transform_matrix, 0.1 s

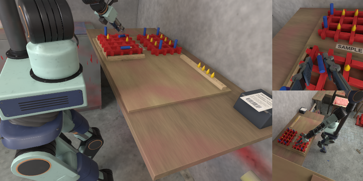R 378 469 962, 64 39 -66, 53 -85 1, 30. Base. Camera 64 -506 1273, 35 73 -59, 93 -36 10
matrix: 0.559 0.527 0.641 0.378 0.359 -0.850 0.386 0.469 0.748 0.014 -0.664 0.962; gripper: 0.030
base: 0.000 0.000 0.000

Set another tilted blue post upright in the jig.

matrix: 0.559 0.527 0.640 0.378 0.360 -0.850 0.385 0.468 0.747 0.014 -0.665 0.958
